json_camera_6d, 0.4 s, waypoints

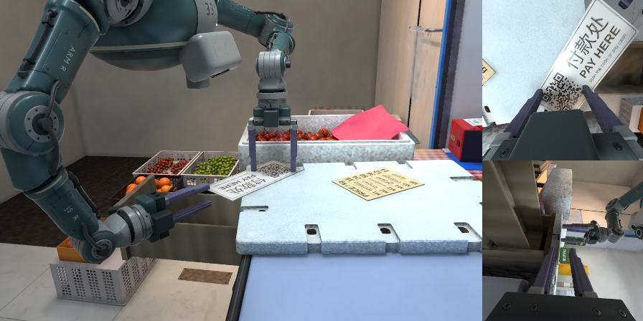R -76 72 774, 73 -26 64, -5 -94 -33, 26. L 75 13 893, 4 97 25, -99 -1 17, 80. Camera 1237, -5 -94 -34
{"right": {"position": [-0.076, 0.072, 0.774], "rotation": [-0.687, -0.211, 0.696, -0.047, -0.942, -0.333], "gripper": 0.026}, "left": {"position": [0.075, 0.013, 0.893], "rotation": [-0.168, 0.257, -0.952, -0.985, -0.006, 0.172], "gripper": 0.080}}

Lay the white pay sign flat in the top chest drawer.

{"right": {"position": [-0.072, 0.070, 0.778], "rotation": [-0.687, -0.214, 0.695, -0.042, -0.943, -0.331], "gripper": 0.026}, "left": {"position": [0.075, 0.012, 0.896], "rotation": [-0.169, 0.265, -0.949, -0.985, -0.003, 0.174], "gripper": 0.080}}
